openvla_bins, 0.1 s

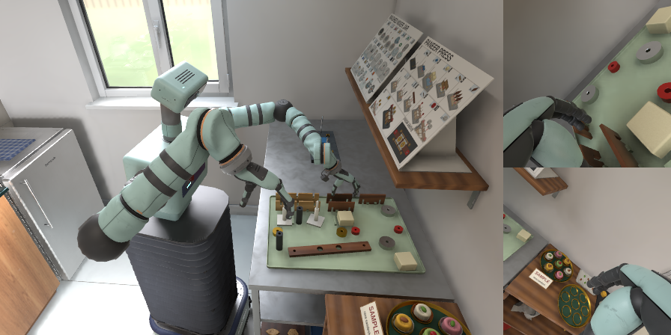R 29 83 649, 4 82 57, 96 14 -26, 81, tips 13 -10 103, 18 89 104, 3 90 105. L 357 100 1205, 4 82 57, -100 2 4, 69, tips 12 2 105, 21 -79 106, 6 -81 105. Base. Camera 874, -4 -82 -57

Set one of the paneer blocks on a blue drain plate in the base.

128 128 128 128 128 128 255 128 128 128 128 128 128 128 128 128 128 142 118 128 128 128 220 128 128 128 128 128 128 128 128 128 128 128 128
